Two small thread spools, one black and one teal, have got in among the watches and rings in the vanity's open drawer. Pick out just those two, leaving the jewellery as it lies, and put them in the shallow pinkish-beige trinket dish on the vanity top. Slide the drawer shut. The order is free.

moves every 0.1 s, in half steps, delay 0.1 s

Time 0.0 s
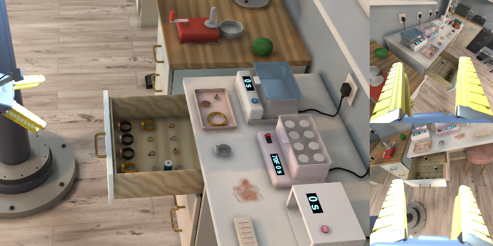C544 R418759526571560538517538409110e304761534 L493748694553538424432466435110e418752808

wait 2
R504500505500498497500
R510498510501494494500
R518498516501492492500e507502499
R525498521500490487500e509502498
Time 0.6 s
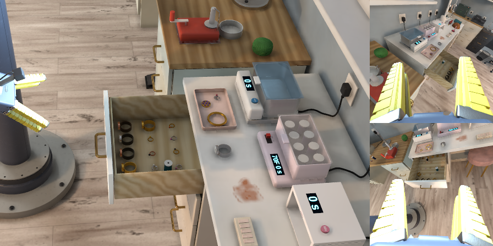C544 R419759528572557540520537409110e305761534 L493748694553538424432466435110e418752808

R528496529502486483500e510506500
R536494535504484479500e516508500
R541492539504484476500e518510501
R545488544503484472500e521512501
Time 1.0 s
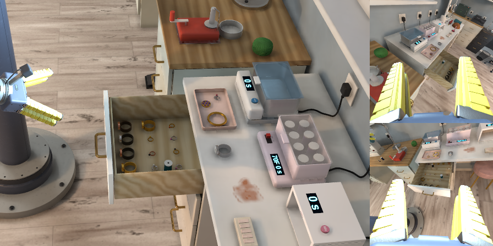C544 R426758534574547548534535413110e307762534 L493748694553538424432466435110e418752808

R549486546505484468500e522514503
R552484546507486467500e527516502
R554482546508488465500e528516503
R556480545510492461500e531516504
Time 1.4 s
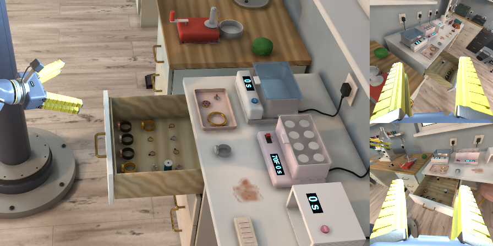C544 R437755544576528558551528419110e313764534 L493748694553538424432466435110e418752808

R558480541511496463500e531516504
R561482536513502464500e534516504
R565486530512506467500e535516505
R565494525512512470500e537516504
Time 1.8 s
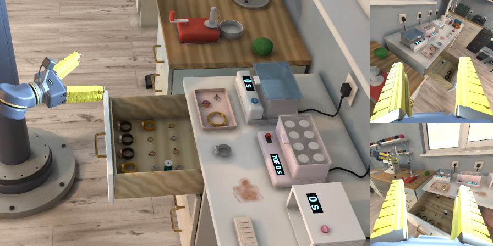C544 R450751553579503561559520422110e320767534 L493748694553538424432466435110e418752808

R566502519513516474500e537514504
R568512512511520481500e537512504
R569524507508524488500e538512503
R569538504507526492500e538510503
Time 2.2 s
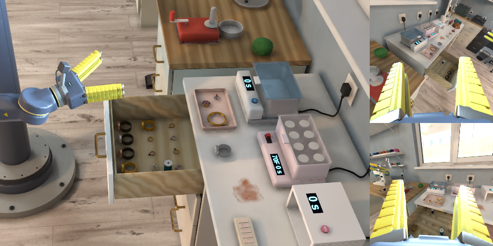C544 R465752556585485551553517417110e328769534 L493748694553538424432466435110e418752808

R568554505503528500500e538508503
R565570505500528510500e537506504
R559582507498526517500e535504503
R553596509493524523500e536502500
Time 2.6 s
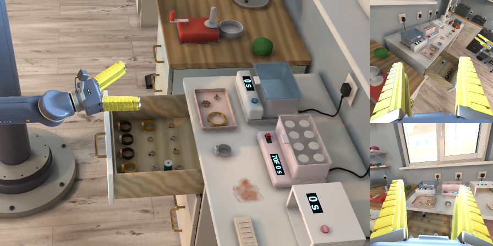C544 R479764557593486534536519409110e337771535 L493748694553538424432466435110e418752808

R543606512490522529500e534500501
R534612517486518531500e533498500
R523610520486514534500e531498501
R516604523486510534500e530500502
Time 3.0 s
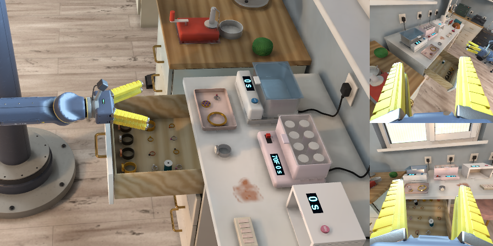C544 R488786560598506520519517403110e344772536 L493748694553538424432466435110e418752808

R508608529486506537500e531500504
R501602530486504537500e531500504
R492592529485500535500e527498502
R488582530485496532500e526496500
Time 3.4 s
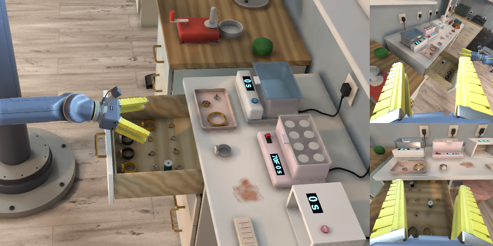C544 R489808566594533514511510401110e350773537 L493748694553538424432466435110e418752808

R484576531486494531500e524496501
R480568529490492529500e521496501
R480558526490492526500e518496501
R482550522491492520500e518496501
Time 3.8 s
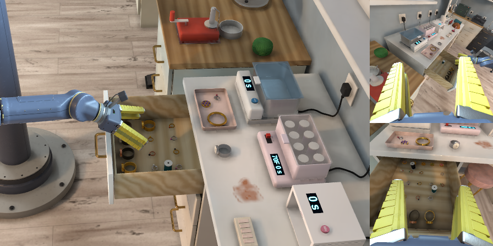C544 R485824572584553514515504401110e355773538 L493748694553538424432466435110e418752808

R482540519494492518500e516496500
R486530514494494515500
R490520510496496511500
R495510507
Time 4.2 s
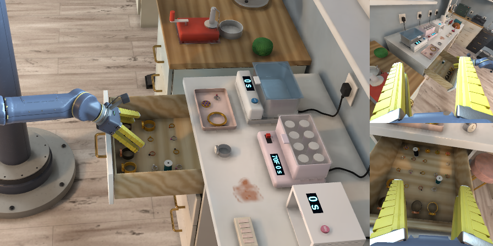C544 R482832576576563515519500402110e358773538 L493748694553538424432466435110e418752808

R498502501
hold
hold
R494514499498498501460
R489528499498498501460
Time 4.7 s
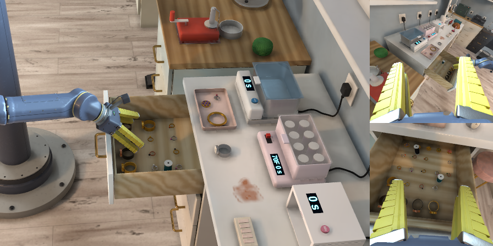C544 R481833576575564515520500402110e359773538 L493748694553538424432466435110e418752808

R485532497500500500460
R480528498
R475522497500500500460
R469518496500500500460
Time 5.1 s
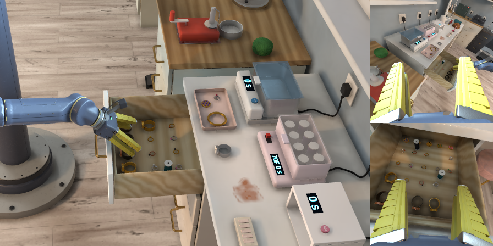C544 R478838576575564515520500402098e357774539 L493748694553538424432466435110e418752808

R468510495500500500466e469504499
R468506495
R467504493
R461504493
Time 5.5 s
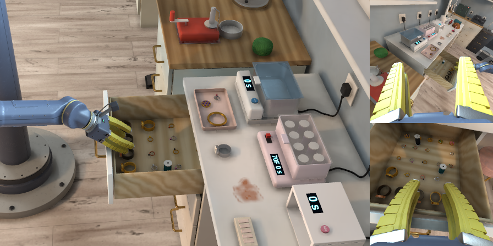C544 R472841575575564515520500402053e351775539 L493748694553538424432466435110e418752808

R459504494
R462504494
R468504495
R471504495
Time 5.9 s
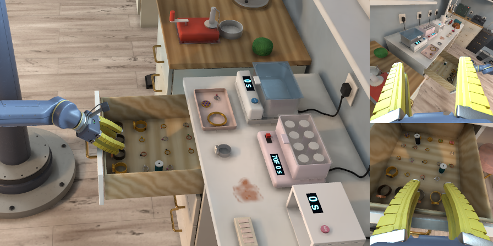C544 R465841574575565515520500402053e344773536 L493748694553538424432466435110e418752808

R482504496
hold
hold
R525496503499504498500
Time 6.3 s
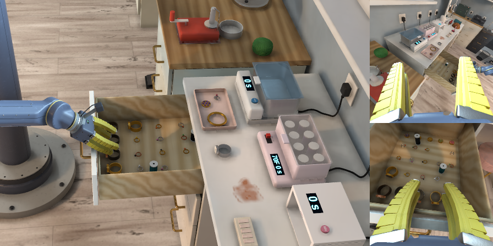C544 R460841573575565516520501402052e341772535 L493748694553538424432466435110e418752808

R553490506497510500500e529536533
R575492504498522501500
R578504499498530501500
R575516492498536501500
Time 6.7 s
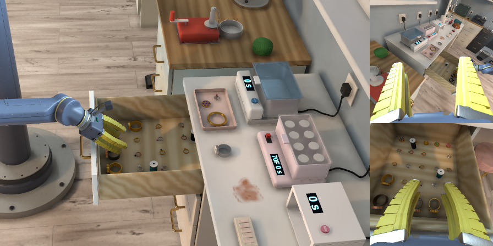C544 R470840574575565509512500401053e346778542 L493748694553538424432466435110e418752808

R566524486498538501500
R556528484498538501500
R552528485498538501500e547554598
R544524488498532501500e543542586
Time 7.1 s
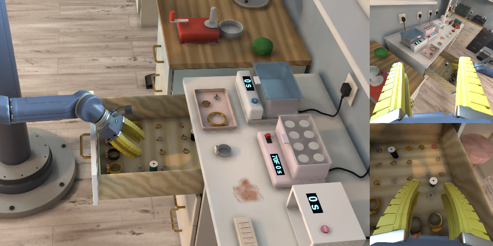C544 R484844571574566490486500401053e357791559 L493748694553538424432466435110e418752808

R532518492498524501500
R518508494498514501500
hold
hold
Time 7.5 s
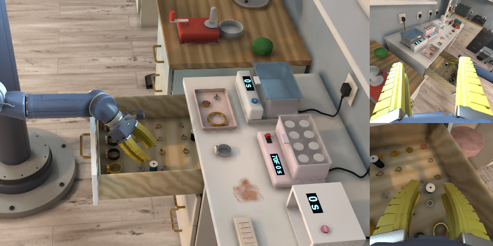C544 R491848570570567477469499405053e364797572 L493748694553538424432466435110e418752808

hold
R512518498502502499500
R522536495502502499495
R528544493
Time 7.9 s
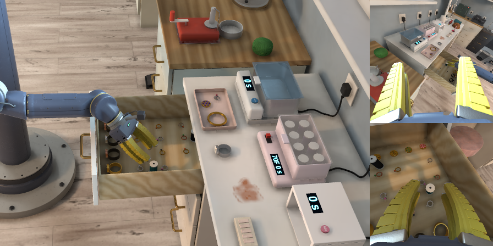C544 R492850569570567476468499405053e366797573 L493748694553538424432466435110e418752808

R522544493
R521540494
R516534495
R510518497
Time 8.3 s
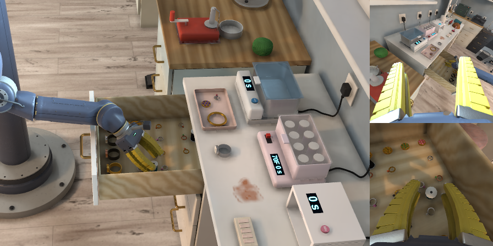C544 R497859568571567476468500405049e372797576 L493748694553538424432466435110e418752808

hold
R500500500
R500500500500500500474
hold
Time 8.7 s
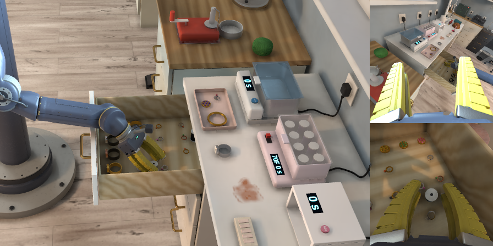C544 R498861567571567476468500405048e374796577 L493748694553538424432466435110e418752808

R500500500
hold
hold
hold
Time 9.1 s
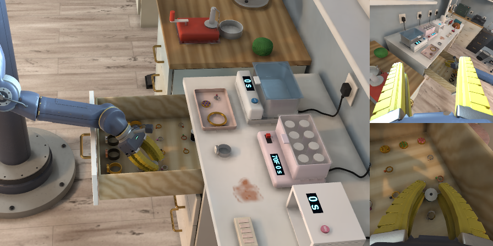C544 R498861567571567476468500405027e374796577 L493748694553538424432466435110e418752808

R491480502
R479458506e467506490
R470432511
R468418515
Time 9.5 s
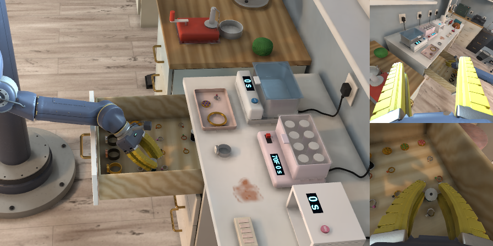C544 R497858568571567476468500405027e371797575 L493748694553538424432466435110e418752808

R478406515
R494400518e490496487
R515398522500498500500e516492495
R530402525500494500500e536488497
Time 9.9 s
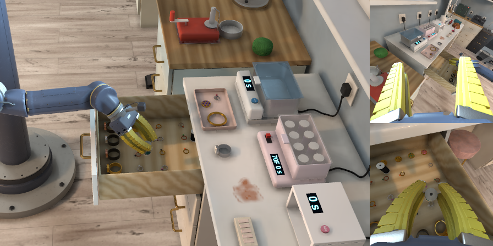C544 R492838571571567476468500405027e365797571 L493748694553538424432466435110e418752808

R541406526500494500500e550484499
R549410530502494499500e558482505
R561424538500492500500e569482517
R572442545500492500500
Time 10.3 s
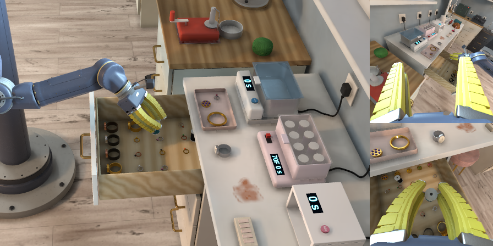C544 R499817577572566479472500404027e374794571 L493748694553538424432466435110e418752808

R581464554500494500500
R585482555500494500500
R586494557500494500500
R587500556502494499500e577472552
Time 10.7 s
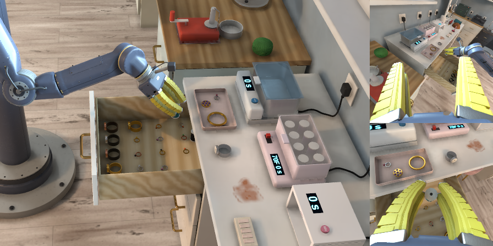C544 R516809588572567483477500403027e392789578 L493748694553538424432466435110e418752808

R587502559502494499500e576468554
R587504559500494500500e576462554
R589504557500494500500
R583502554500494500500
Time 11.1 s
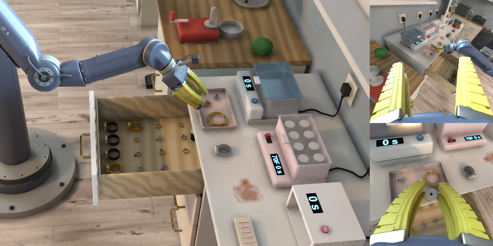C544 R533809598573567486481500402027e409782590 L493748694553538424432466435110e418752808

R568502543
R549502533
R524502517500498497500
R507500505
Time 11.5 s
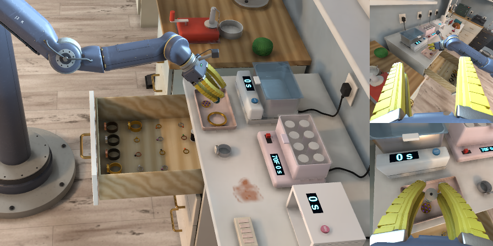C544 R550810610573567488484500401027e422771600 L493748694553538424432466435110e418752808

hold
hold
R512512498501500502500
R523522497500500503500
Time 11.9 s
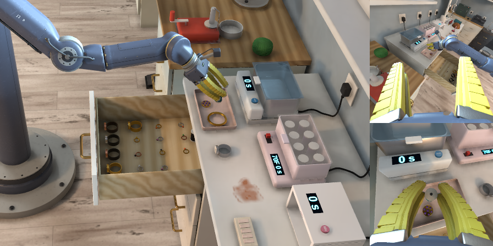C544 R551810610574566489485500401027e423771600 L493748694553538424432466435110e418752808

R520530499
R510530500
R502526499
R502518499500500500517
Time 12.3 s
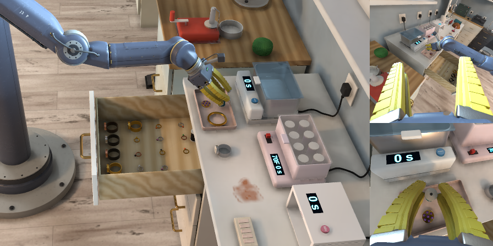C544 R555815610573567489485500401027e427767603 L493748694553538424432466435110e418752808

R500510500
hold
hold
hold
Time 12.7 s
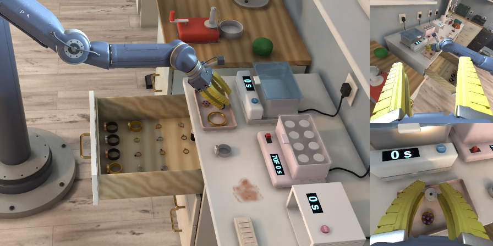C544 R555818610573567489485500401036e427766604 L493748694553538424432466435110e418752808

hold
hold
hold
R484476502
R467454503500498500507
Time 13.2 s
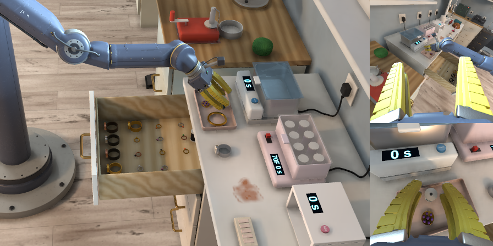C544 R555817610573567489485500401045e427766604 L493748694553538424432466435110e418752808

R439454500499496496500e439560459
R416466497499494493500e416574452
R397482492500492490500e398578443
R390492490500490487500e392568438
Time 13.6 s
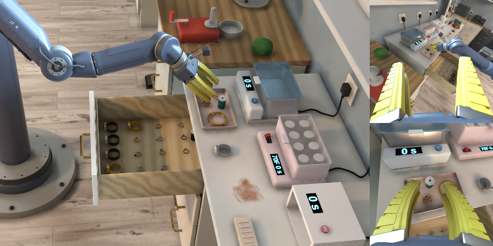C544 R540808610576564491488500401053e415778595 L493748694553538424432466435110e418752808

R389504491500488487500e386560437
R391514492500488487500
R408546494499488486500
R435578498499486486500
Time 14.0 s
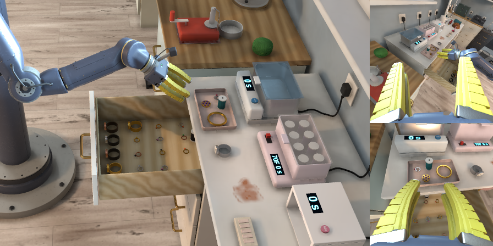C544 R517809608582557497496501400053e391791583 L493748694553538424432466435110e418752808

R466602502499488486500e437524488
R492610503500490487500e466520512
R516610508500492490500e498512530
R532604508501494494500e525506541
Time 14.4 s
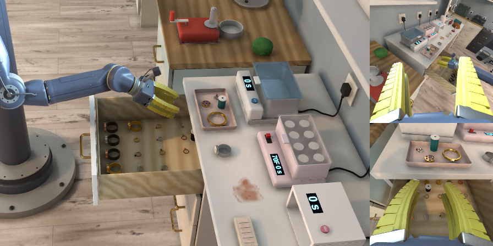C544 R512831609587549504504500400053e378796579 L493748694553538424432466435110e418752808

R536582510
R532558508
R519528505
R507510502
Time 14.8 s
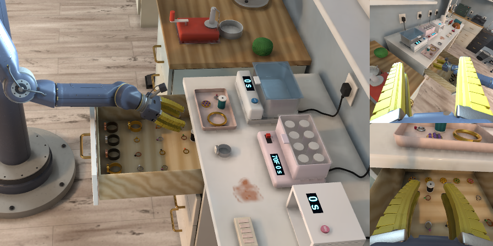C544 R519847611588547506506501400053e385796588 L493748694553538424432466435110e418752808

hold
hold
R516514500499500498500
R531528501499500498495
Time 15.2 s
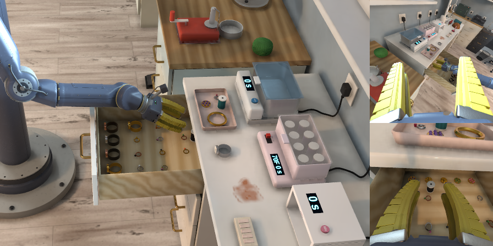C544 R519847611588547506506500400053e386796589 L493748694553538424432466435110e418752808

R544538504
R545538502
R541536503
R535532503498502501500
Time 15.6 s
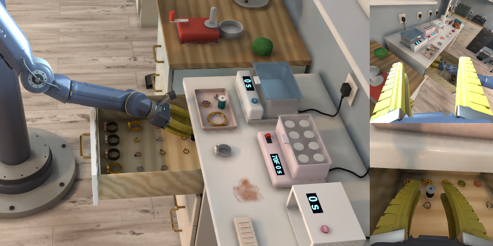C544 R528855611588546506506500400049e396792597 L493748694553538424432466435110e418752808

R531528501
R527524502
R514514502
hold
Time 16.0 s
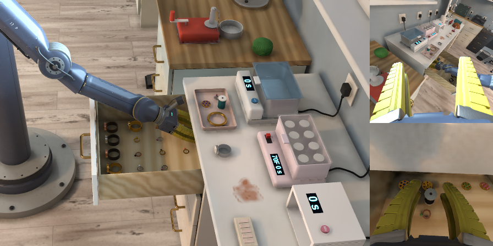C544 R535861611588546505506500400049e410785608 L493748694553538424432466435110e418752808

hold
R502500499500500500474
hold
hold
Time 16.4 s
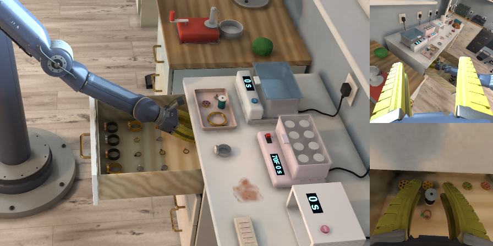C544 R535861611588547505506499400048e412784609 L493748694553538424432466435110e418752808

hold
hold
R500500500
hold
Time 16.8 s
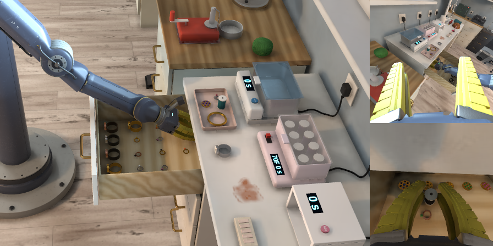C544 R535861611588547505506499400026e412784609 L493748694553538424432466435110e418752808

hold
R489486496
R476472496
R458462498
R447454501
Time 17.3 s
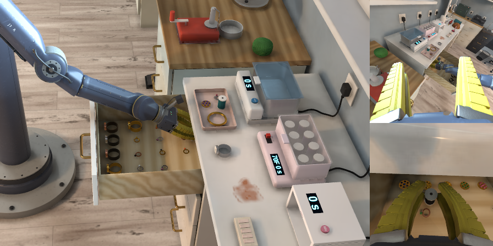C544 R532858611588547504505499400026e405788603 L493748694553538424432466435110e418752808

R439448500
R436434497e418526435
R438418496e425516437
R450404498e445504444
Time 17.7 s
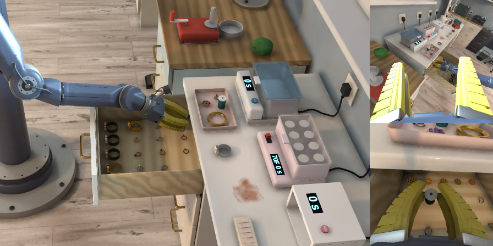C544 R520846611588547504505499400026e387795588 L493748694553538424432466435110e418752808

R467394500e468496454
R488390504500502500500
R503390508
R531400516500504500500
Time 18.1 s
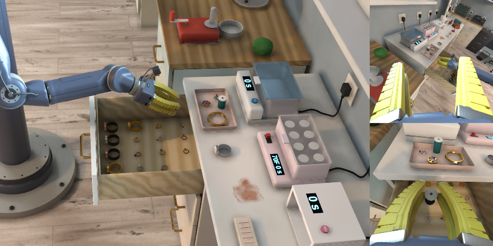C544 R512825611588547504505499400026e379795578 L493748694553538424432466435110e418752808

R557418527
R581450538502504499500e579480552
R591480540e583480567
R580496536500504500500
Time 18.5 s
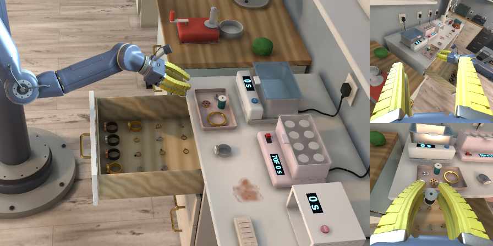C544 R522808616588547503503500400026e391791582 L493748694553538424432466435110e418752808

R560500527
R531502514
hold
R500500500
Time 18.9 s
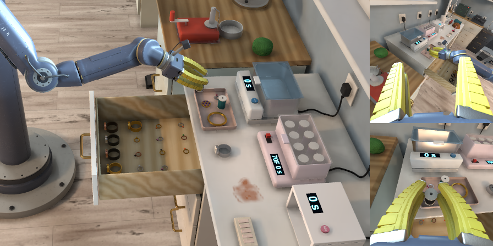C544 R535808622588547501501500400026e403787592 L493748694553538424432466435110e418752808

hold
R503502500
R513514500
R523524500
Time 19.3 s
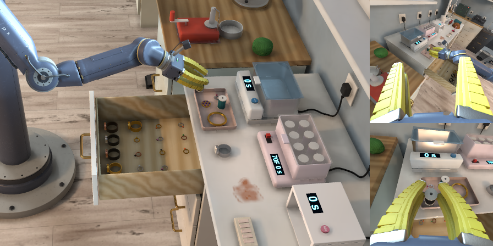C544 R536808622588547501501500400026e403787592 L493748694553538424432466435110e418752808

R520532499
R513534500
R504528499
R502520499500502500517
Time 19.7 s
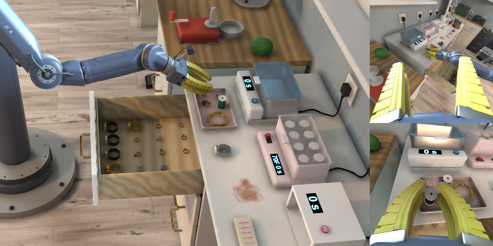C544 R539815622588547501501500400026e406786594 L493748694553538424432466435110e418752808

hold
R500504500500500500500
hold
hold
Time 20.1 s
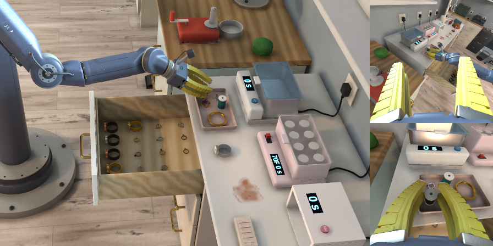C544 R540817622588547501501500400032e405786595 L493748694553538424432466435110e418752808

hold
hold
hold
R486478501
R469458499500500500469
